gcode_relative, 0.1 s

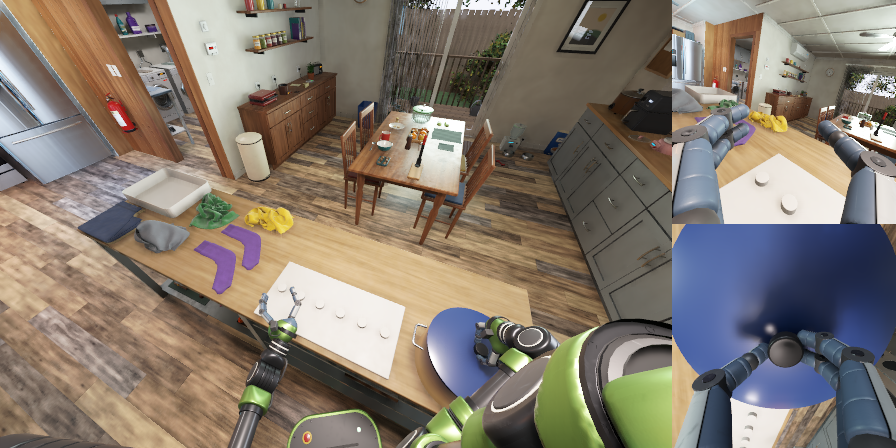R 268 -472 1081, -2 0 -100, -99 16 2, 28, tips 0 -22 145, 12 23 147, -12 22 146. L 498 144 1113, 98 15 17, 13 -99 11, 76, tips 0 47 145, 12 -46 147, -12 -47 147. Base. Camera 112 -11 1834, 70 -8 -71, -11 -99 0

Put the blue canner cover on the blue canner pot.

T1 G91 G1 X0.1 Y0.0 Z-2.8 A0.0 B0.0 C0.0 S13.1
